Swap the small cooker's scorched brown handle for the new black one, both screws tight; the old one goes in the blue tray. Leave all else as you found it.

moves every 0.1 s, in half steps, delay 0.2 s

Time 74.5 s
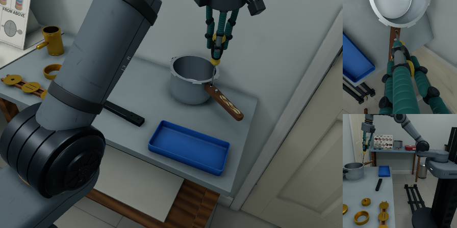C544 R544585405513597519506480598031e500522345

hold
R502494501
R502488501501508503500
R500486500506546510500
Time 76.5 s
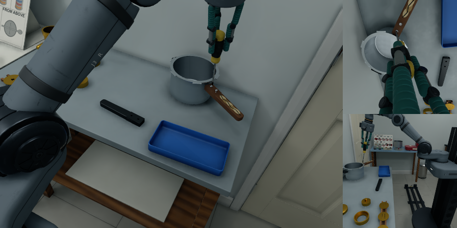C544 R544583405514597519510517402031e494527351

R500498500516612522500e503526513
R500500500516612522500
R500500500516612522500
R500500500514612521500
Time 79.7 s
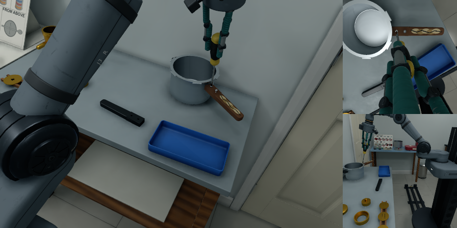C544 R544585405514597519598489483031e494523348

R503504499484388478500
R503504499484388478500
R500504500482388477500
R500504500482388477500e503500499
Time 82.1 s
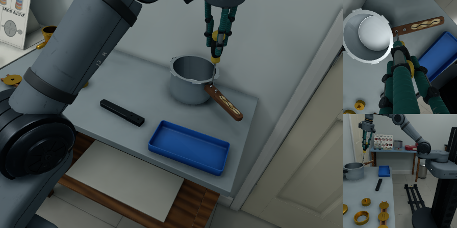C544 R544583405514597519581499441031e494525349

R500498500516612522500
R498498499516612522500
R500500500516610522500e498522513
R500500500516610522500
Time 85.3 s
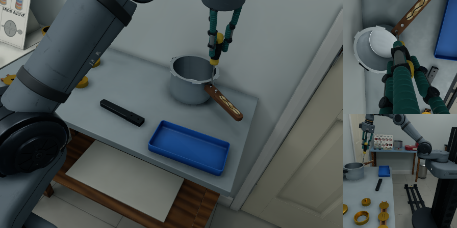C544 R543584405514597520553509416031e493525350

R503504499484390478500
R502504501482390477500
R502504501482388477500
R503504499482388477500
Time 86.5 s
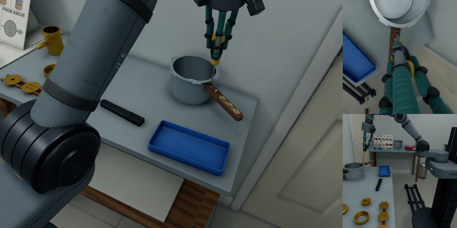C544 R544584405513597519506480598031e498521345

hold
R500494500500500500500
R499488502501508503500
R499486502506548510500
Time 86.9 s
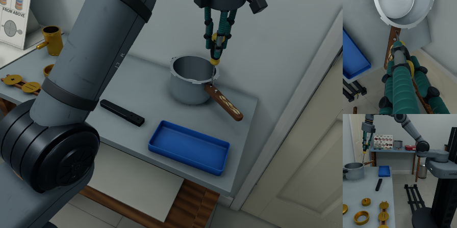C544 R544584405514597519502481598031e498521345

R500492500512590515500
R500498500515608519500
R500500500516612522500
R500498500516612522500
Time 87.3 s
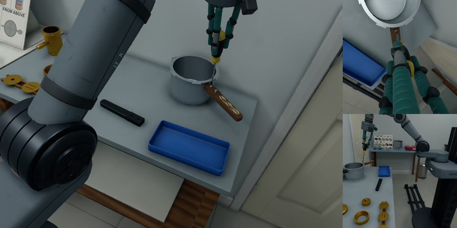C544 R543583405514597519545477586031e498522346

R500498500516612522500
R500500500516610522500
R500500500516610522500
R500500500516612522500
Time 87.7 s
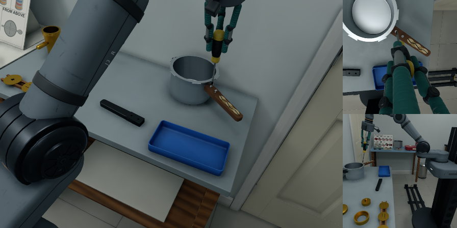C544 R544583405514597519596482521031e496522347

R500500500516612522500e491516513
R500500500516612522500
R500500500514612521500
R500498500514612521500
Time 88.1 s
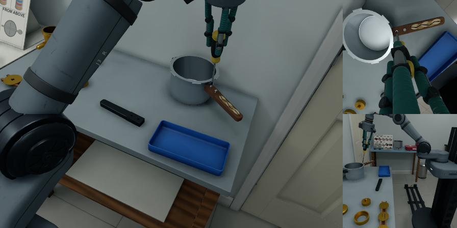C544 R544583405514597519581500441031e494524349

R500500500516612522500
R500500500516610522500
R500500500516610522500
R500500500516612522500
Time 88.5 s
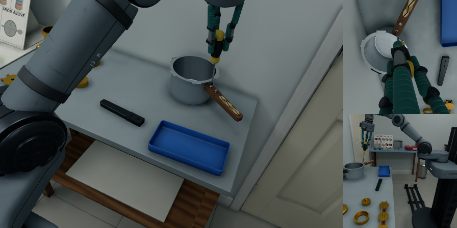C544 R543583405514597519510518402031e493527351

R500500500516612522500e501524512
R499498502516612522500
R500500500514612521500
R500500500514612521500
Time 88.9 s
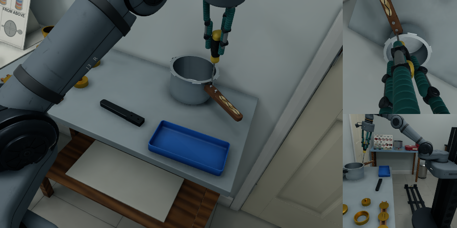C544 R544583405514597519432523431031e493531353

R500500500516612522500
R500500500516612522500e510528512
R501500498516612522500
R500500500516610522500e506512505
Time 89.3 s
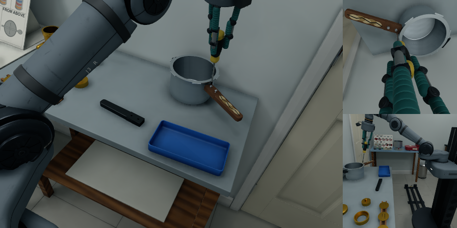C544 R543583405514597519401513508031e494535355

R497502501514602521500
R498506499509566514500
R501512498503518504500
R498512499493458492500
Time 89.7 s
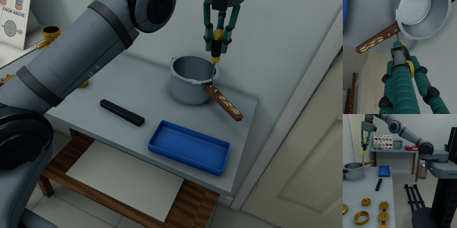C544 R543583405514597518434495575031e495540356

R499506497486412484500
R498504499483390480500
R500504500483388480500
R500504500483388480500
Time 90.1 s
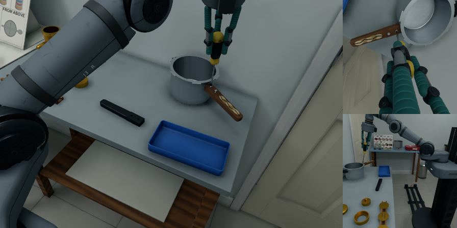C544 R543584405515597519410505544031e494539356

R500506500483390480500
R498506499484388478500
R500504500484388478500
R500504500482388477500e497488496
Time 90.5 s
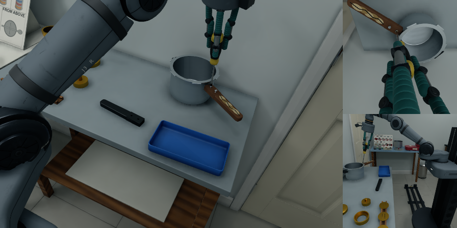C544 R543584405515597519410521463031e493534354

R502502501481388479500
R500502500483388480500
R501504498483388480500
R501504498484388478500
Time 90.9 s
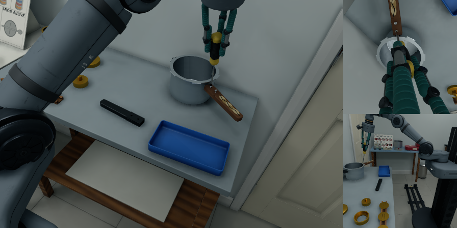C544 R543584405515597519472522407031e492530352

R500502500482390477500
R500502500482390477500
R503504499481388479500
R503504499483388480500
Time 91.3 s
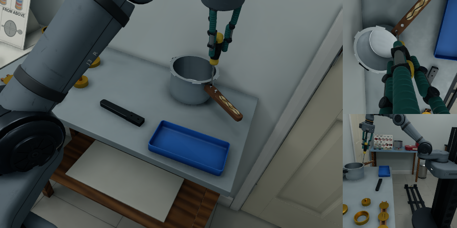C544 R543584405515597519553509416031e492526350

R503504499484388478500e505494496
R500504500482388477500
R500502500482388477500
R502502501482388477500
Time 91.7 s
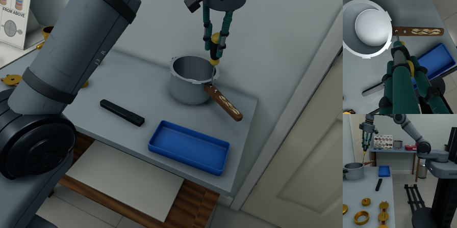C544 R543584405513597520598490483031e493523348

R503504499484388478500
R501504498484388478500
R502502501484388478500
R502502501482390477500
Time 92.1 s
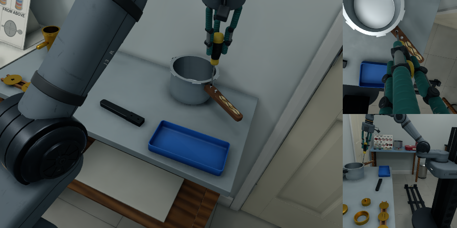C544 R543584405514597519575477563031e495522347

R502502501486396479500
R500504500491434486500
R502502501496476495500
hold
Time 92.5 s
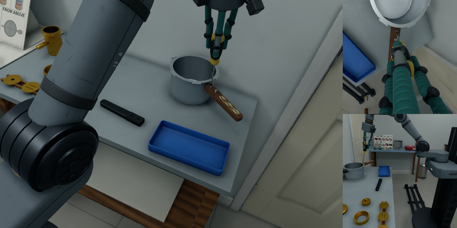C544 R543584405514597519506480598031e497521345

hold
R500494500
R500488500501510503500
R502486501507548508500
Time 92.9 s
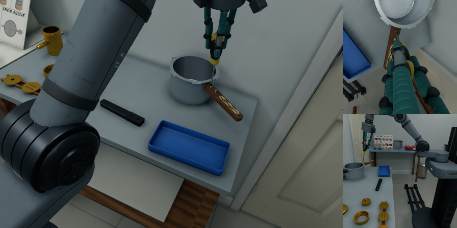C544 R543584405514597519501481598031e498521345

R500492500512588515500
R499496502514608521500
R499500502516612522500e487508512
R500500500516612522500
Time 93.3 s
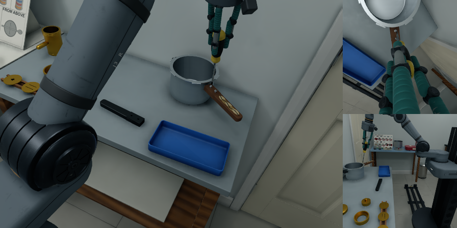C544 R543582405514597519545477586031e497521346

R498500499516612522500
R500500500514610521500
R502500501516610522500
R500500500516612522500
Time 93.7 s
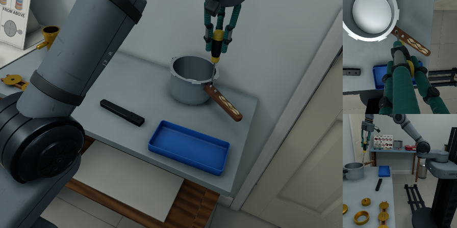C544 R543583405514597519596483521031e495523348

R498498499516612522500
R500498500514612521500
R502500501514612521500e492518512
R502500501517610520500
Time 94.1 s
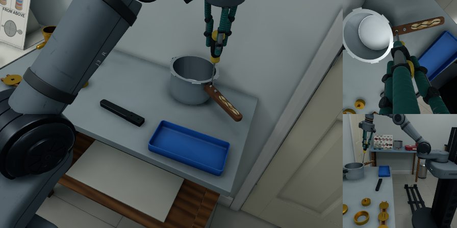C544 R543582405514597519581500441031e494525349

R500500500517612520500
R498500499516612522500
R500500500516612522500e503522513
R500500500516612522500
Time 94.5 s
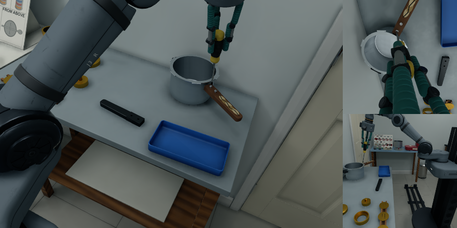C544 R543583405515597519510518402031e493528351

R500500500516610522500
R500498500516612522500
R500500500516612522500
R499500502514610521500e510526516
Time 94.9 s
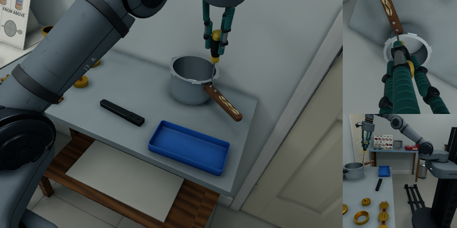C544 R543582405514597519432524431031e493532353

R500500500515612523500
R500500500515612523500
R501500498516612522500e506510505
R498500499516612522500
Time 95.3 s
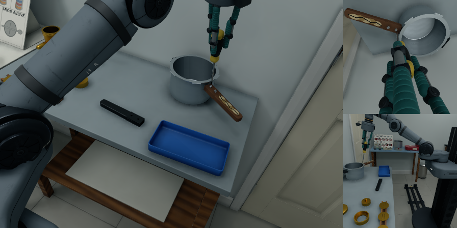C544 R543583405514597518401513507031e495537355

R498502499514604521500e502502501
R500508500509564514500
R501512498501516503500
R498510499494458490500
